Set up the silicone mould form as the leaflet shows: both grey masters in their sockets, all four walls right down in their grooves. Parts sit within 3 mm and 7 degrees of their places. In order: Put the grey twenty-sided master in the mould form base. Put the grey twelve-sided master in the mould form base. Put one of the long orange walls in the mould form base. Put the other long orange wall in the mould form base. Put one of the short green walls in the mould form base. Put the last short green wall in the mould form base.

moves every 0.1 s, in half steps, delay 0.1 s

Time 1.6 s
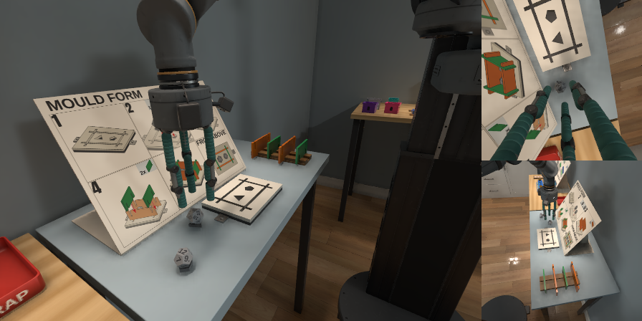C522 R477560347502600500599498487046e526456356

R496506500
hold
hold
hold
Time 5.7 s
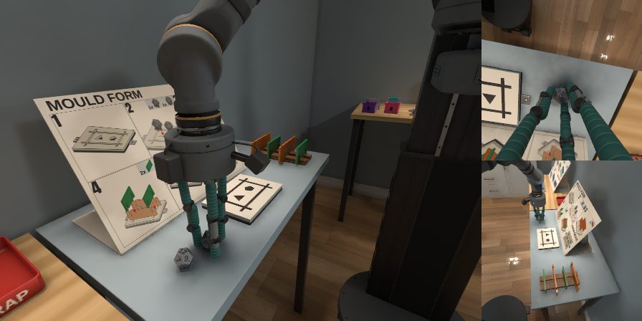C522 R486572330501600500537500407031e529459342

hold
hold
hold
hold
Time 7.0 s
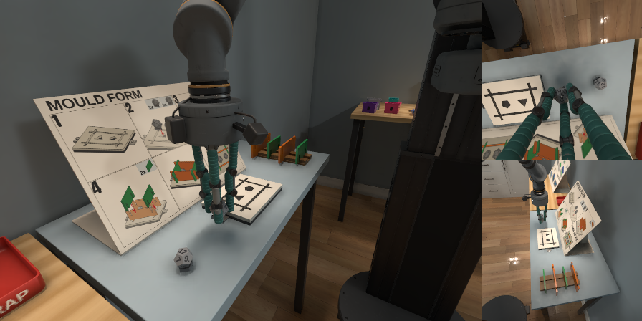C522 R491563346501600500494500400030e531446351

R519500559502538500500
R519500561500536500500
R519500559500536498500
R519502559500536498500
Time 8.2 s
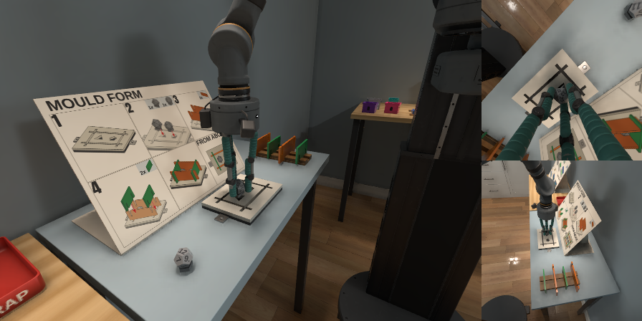C522 R498567368501600500448500415030e531444365

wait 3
R500504498
R502506496
R502508496
R500508498
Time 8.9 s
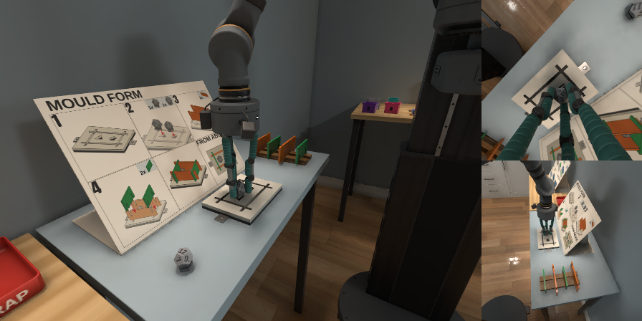C522 R499568367501600500448500415030e531445365

R500508500
R500510500
R500510500
R500508500
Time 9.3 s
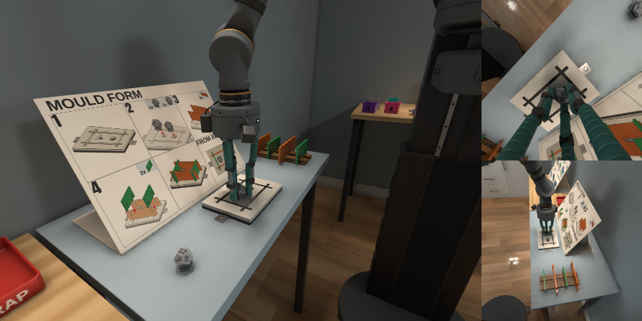C522 R498570367501600500448500415030e530446365

R500504500
hold
hold
R500502500500500500515
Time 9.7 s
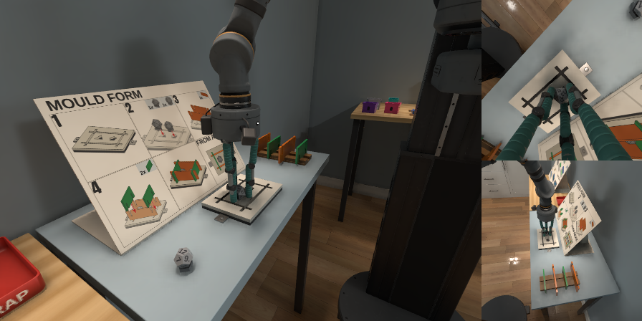C522 R498570367501600500448500415030e530447365

hold
hold
hold
hold
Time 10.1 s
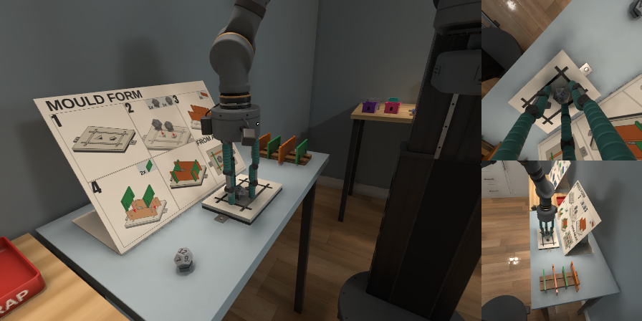C522 R498570367501600500448500415045e530447365

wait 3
R498466498
R495438489
R481444457
R465470423
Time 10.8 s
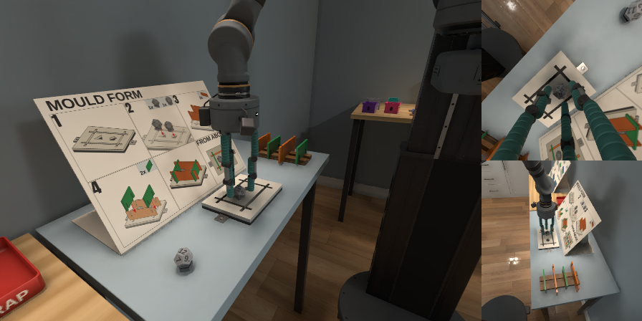C522 R497562365500600500448500415045e533441362

R455488404
R453498402
R453500402
R455500404
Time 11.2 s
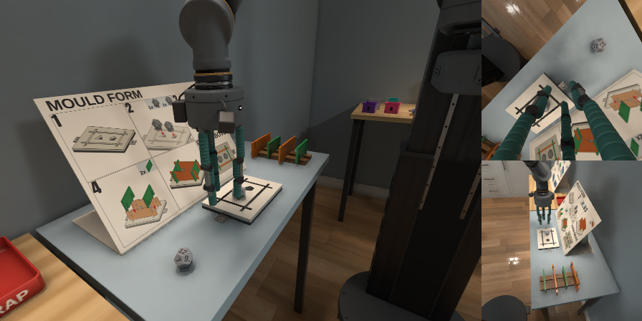C522 R488559345501600500448501415045e531448349

R455502404
R455504408
R464514427
R475520453
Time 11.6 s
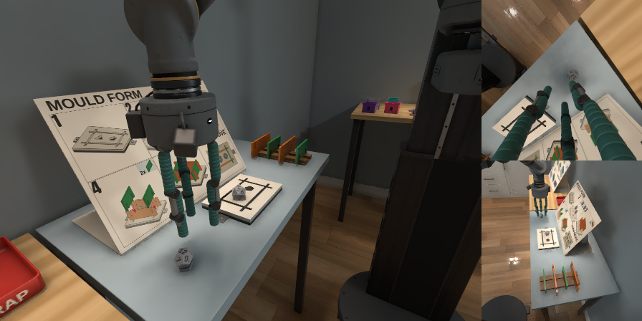C522 R479560325501600501448502415045e529464338

R484518478
R491510493
R496504500
hold
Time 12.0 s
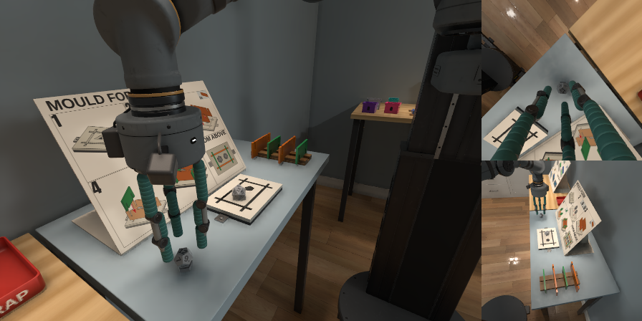C522 R477564321501600501448501415045e529470337

R498500500
hold
hold
R498518500500502500500
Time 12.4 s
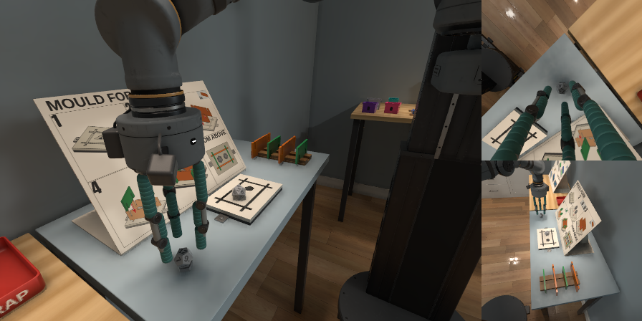C522 R476564320500600500448500415045e529470337

R498536500
R498540502
R498532500
R498518498
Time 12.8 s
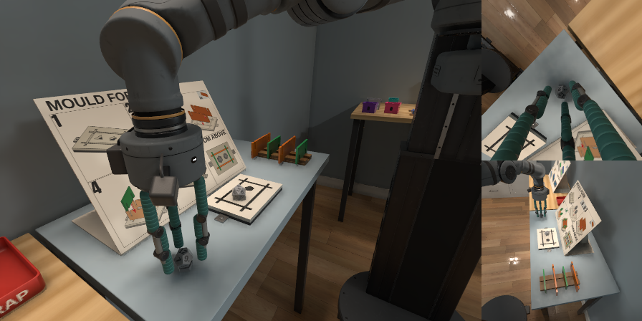C522 R476572321501600500447501415045e529480338

hold
hold
R500500500
hold
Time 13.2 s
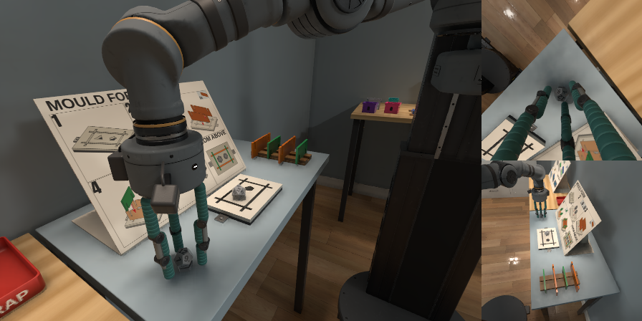C522 R476572321501600500447501415045e529481338

hold
R500500500500500500477
hold
hold
hold
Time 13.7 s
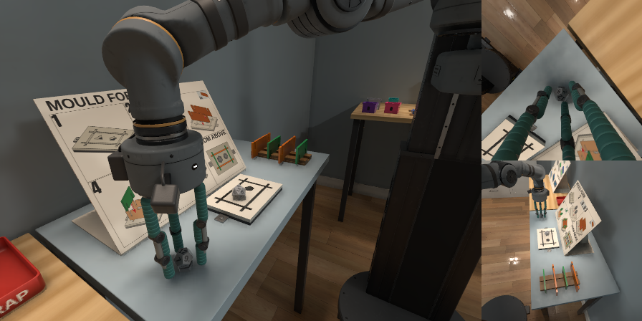C522 R476572320501600500447501415034e529481338

hold
hold
hold
hold
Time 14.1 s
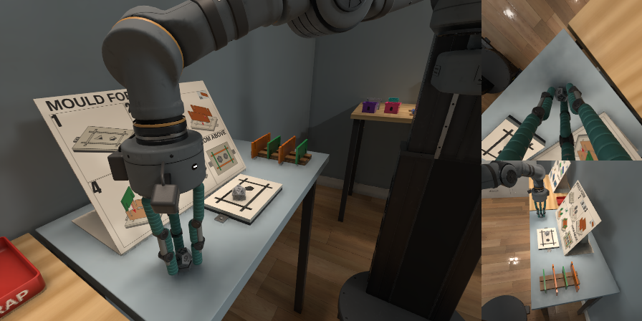C522 R476572320501600500447501415029e529481338

hold
hold
R500466500500492500500
R502436504500482500500
R513430526500476500500
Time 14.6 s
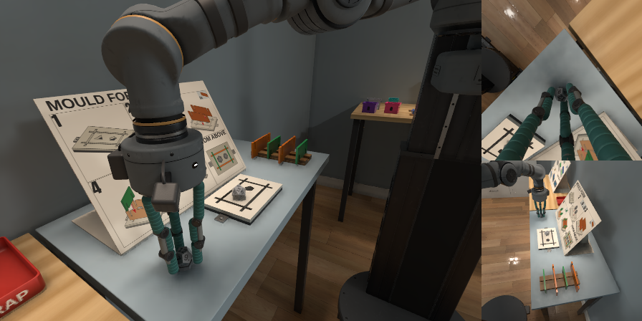C522 R476565321500600500453500412029e529471338

R528446550500472500500
R537468575500470498500
R548490588502468496500
R551502595502468496500
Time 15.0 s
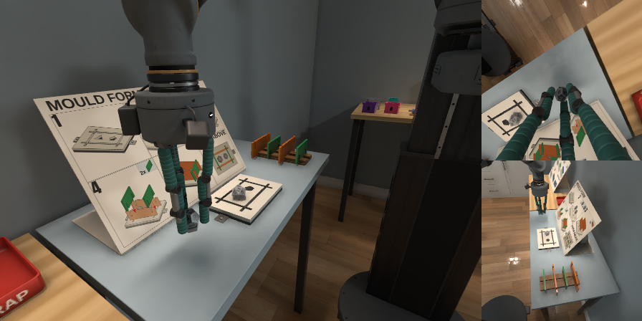C522 R482557333500600500471500404029e530449345

R551502595500470498500
R551500595500470498500
R549500594502468498500
R549500594502468496500
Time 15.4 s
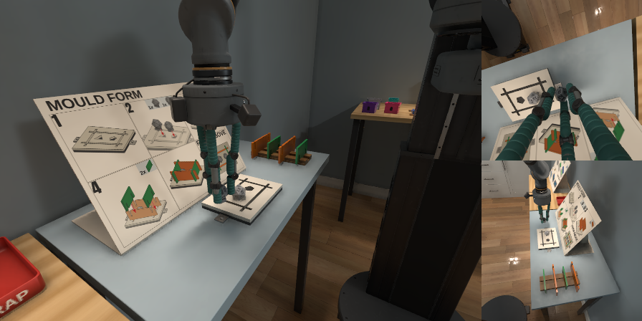C522 R492557353499600500495500400029e532439358

R549502593502470496500
R546508590500470498500
R541516581500472498500
R526532551500478498500
